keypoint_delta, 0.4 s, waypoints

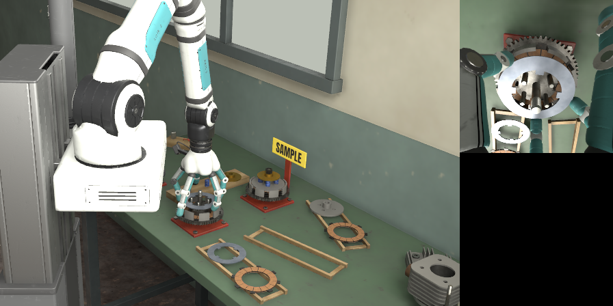R -53 826 1605, 0 100 0, 99 0 -16, 97, tips 0 -56 147, 101 -33 139, 33 46 146, -33 45 147, -101 -33 138. Base. Camera 904, 1 39 92, 100 -4 0

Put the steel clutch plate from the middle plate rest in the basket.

R500500499496500502505500500t500499500i500500500m500500501r500501501l500500500 B501500500
